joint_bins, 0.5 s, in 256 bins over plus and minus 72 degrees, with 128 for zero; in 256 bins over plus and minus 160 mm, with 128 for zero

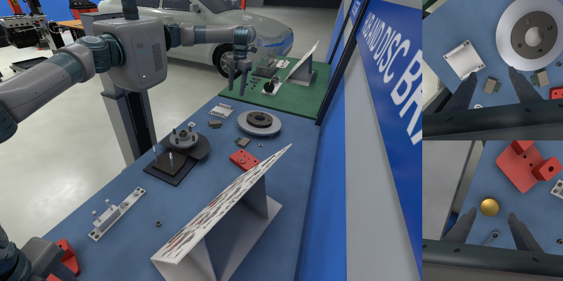R joints 75 74 -75 57 -93 88 146, 525 -777 88, -1 1 -100, -28 96 1, 71. L joints 89 45 -81 123 -86 97 -34, 501 199 181, 0 0 -100, 92 -38 0, 71. Torso joints 681. Base. Camera 838 -722 607, -36 70 -62, 88 48 2

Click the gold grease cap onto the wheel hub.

127 127 128 126 128 127 128 142 128 128 128 128 128 128 128 141 128 128 128 128
